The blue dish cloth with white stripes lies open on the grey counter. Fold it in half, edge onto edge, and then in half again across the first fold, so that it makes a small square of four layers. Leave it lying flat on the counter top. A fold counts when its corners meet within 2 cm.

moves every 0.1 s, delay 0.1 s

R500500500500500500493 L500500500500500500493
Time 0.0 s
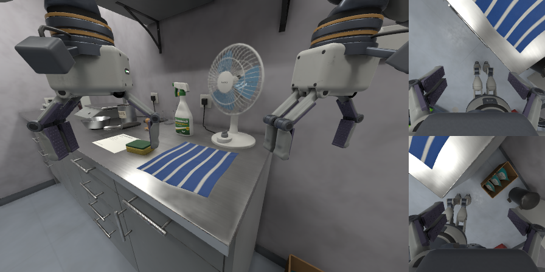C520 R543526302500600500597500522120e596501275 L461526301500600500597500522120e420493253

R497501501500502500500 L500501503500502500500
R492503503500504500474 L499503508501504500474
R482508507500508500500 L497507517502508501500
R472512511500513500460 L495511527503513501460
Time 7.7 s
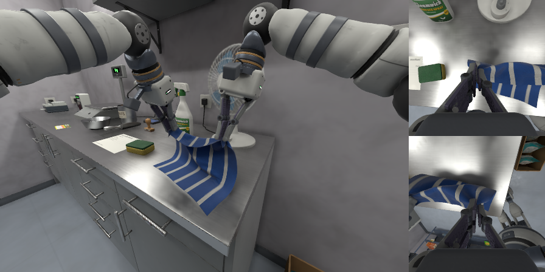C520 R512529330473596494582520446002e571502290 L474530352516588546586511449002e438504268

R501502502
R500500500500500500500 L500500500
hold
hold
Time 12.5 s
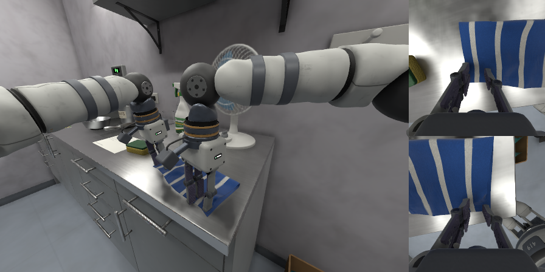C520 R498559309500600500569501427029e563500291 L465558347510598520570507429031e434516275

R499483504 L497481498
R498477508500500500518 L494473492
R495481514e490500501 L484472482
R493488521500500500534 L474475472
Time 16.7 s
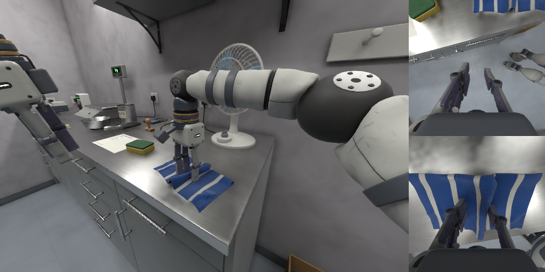C520 R488558334500600500569500428044e543508295 L430529309510598520570507429031e397504243

R498505499500499500490
R498505500500499500490
R498504500499498500490
R499504500499498500490
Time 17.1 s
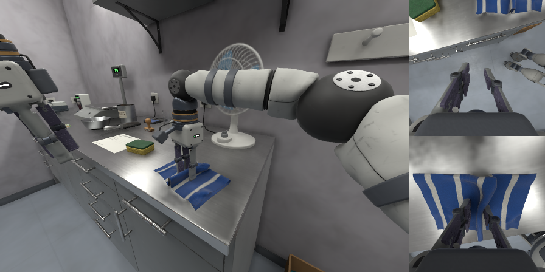C520 R487558333500600500570500428023e543508295 L430529309510598520570507429031e397504243

R500504500500499500490
R500503500500500500492
R500503500500500500493
hold
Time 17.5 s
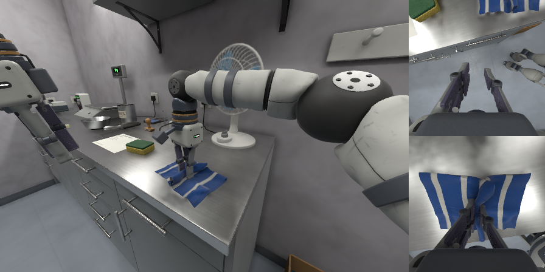C520 R487559333500600500571500429006e543508295 L430529309510597520570507429031e397504243

hold
hold
R502497502501498499500
R505489504502496497500
R509476508505493494500
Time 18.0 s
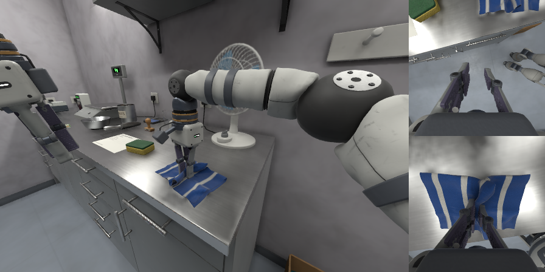C520 R487558333500600501572500430005e543508295 L430529309510598520570507429031e398504243

R513466511507490492500
R515463513507486490500
R517466515507484489500
R517471515506483489500
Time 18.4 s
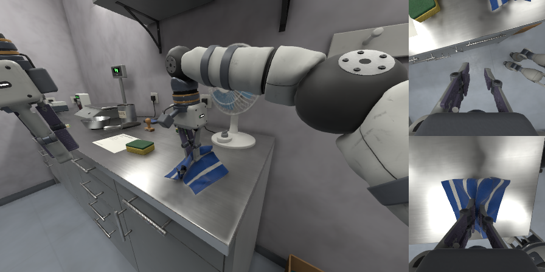C520 R492546338510599510581498442005e539504291 L430529309510598520570507429031e398504243

R518475516505483489500
R518478515504483489500
R518479515504483489500
R517481515504483490500
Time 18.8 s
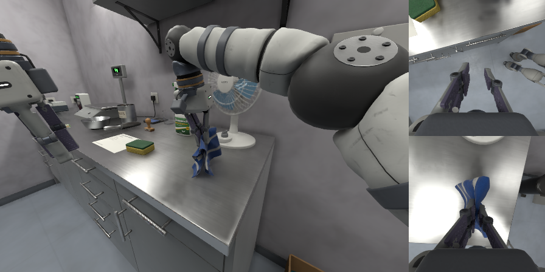C520 R499536344520596520592489461005e535501288 L430529309510598520570507429031e398504243

R517484515503482490500
R516487514502482490500
R516490514501482489500
R514493513499482489500
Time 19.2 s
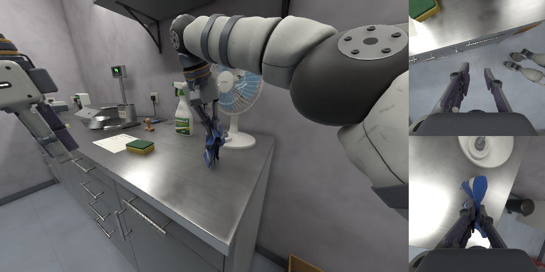C520 R506530349527592529596477484005e534500287 L430529309510598520570507429031e398504243

R514496512498482490500
R513498512498483490500
R513499511497483490500e506503504
R513500511497483489500
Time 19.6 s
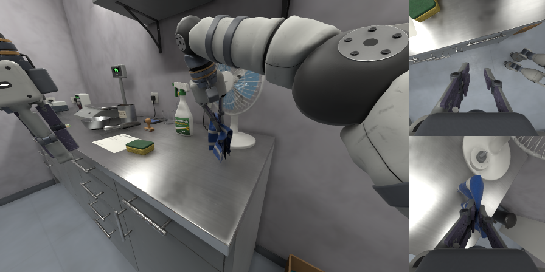C520 R511528354532589534593464507005e535500288 L430529309510597520570507429031e397504243

R512501511496483490500
R512502511496483489500
R512502511496483489500
R512502511496483490500
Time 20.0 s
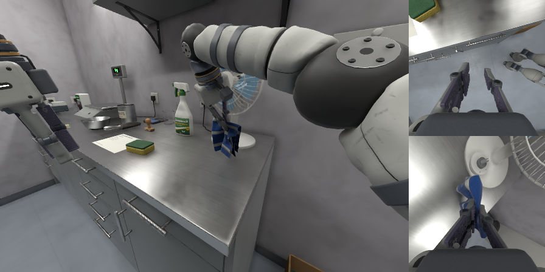C520 R516529358536586537583452530005e537501289 L430530309510598520570507429031e397504243

R512503510496482490500
R512503510496482490500
R510504508497483490500
R503510501498486490500
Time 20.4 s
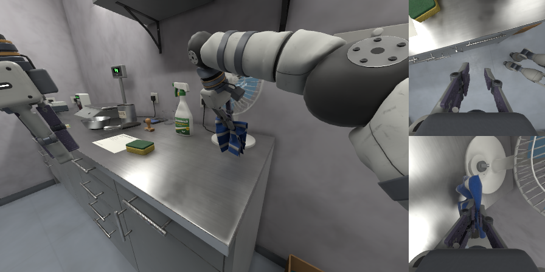C520 R520530363538583541566444550005e540501290 L430529309510597520570507429031e397504243

R494516492499489491500
R484521481502494492500e509495498
R477522474505498493500e501495496
R473523471507499493500e494496495
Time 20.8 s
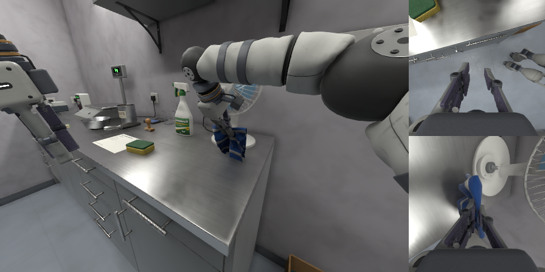C520 R517536359543577547552437557005e545499290 L430530309510598520570507429031e397504243

R473523471508500493500e485497494
R474523472509500492500e480499494
R476524473509501491500e474502495
R478525476509501491500
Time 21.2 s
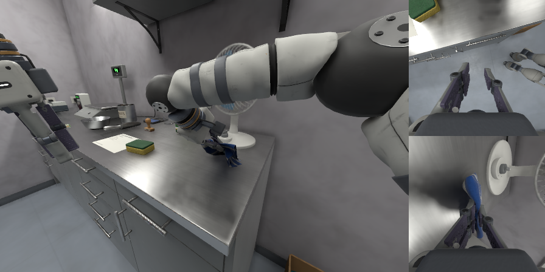C520 R507545347550566556544425549005e541497287 L430529309510598520570507429031e398504243

R480525478508501492500
R484523482507500494500
R487519485506500495500
R492514491504500496500
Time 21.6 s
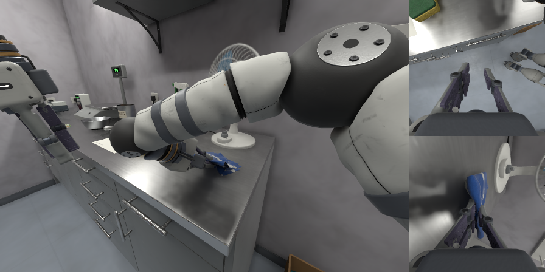C520 R501553340556555562537417541005e530500285 L430530309510598520570507429031e398504243

R494510494502500497500
hold
hold
R500500500
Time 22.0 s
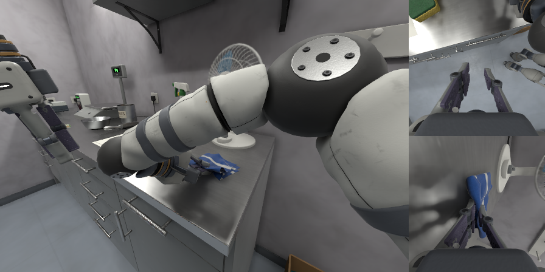C520 R498557337558550564533413537005e525502285 L430530309510598520570507429031e397504243

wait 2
R502496502499500501500
R505492505498500502500
R510485511496500505500
R514479515494500506500e525492505
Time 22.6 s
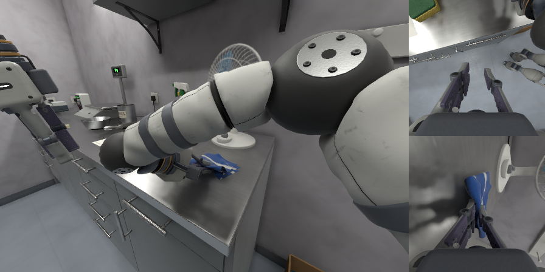C520 R499556338558552563534414539005e526501285 L430530309510598520570507429031e397504243

R518475519492500507500
R520475521492500507500
R521477522492500508500
R521479523492500508500
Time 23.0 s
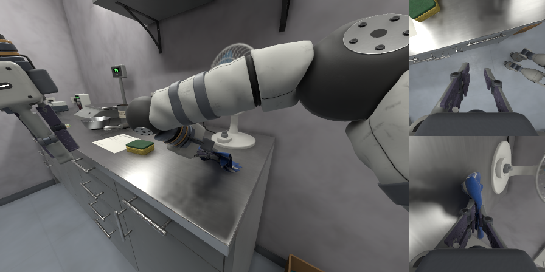C520 R505547345552562558542422547005e536498286 L430529309510597520570507429031e397504243

R522480524493500507500
R522480524493500507500
R522480523494500506500
R521479523494500506500
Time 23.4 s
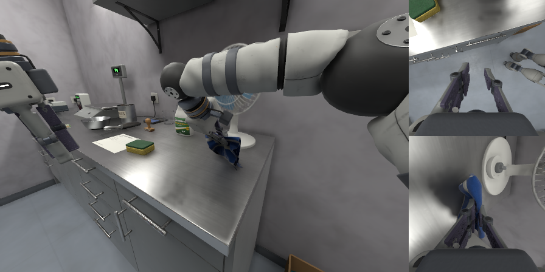C520 R514539354546573550549432554005e544498288 L430529309510597520570507429031e397504243

R520478522495500504500
R517477519497500503500
R513481514499500502500
R508486509500500501500
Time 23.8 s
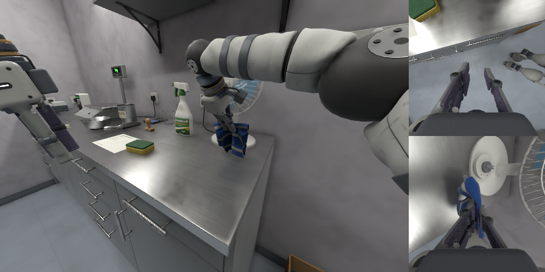C520 R521531362540580544554440560005e544499290 L430529309510598520570507429031e397504243

R504493505
hold
hold
hold
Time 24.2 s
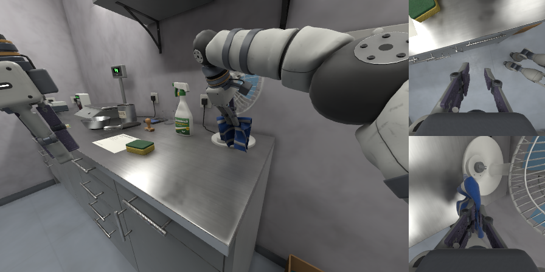C520 R523527365539581543555441560005e542500290 L430529309510598520570507429031e397504243

hold
hold
hold
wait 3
R497501500500500498500
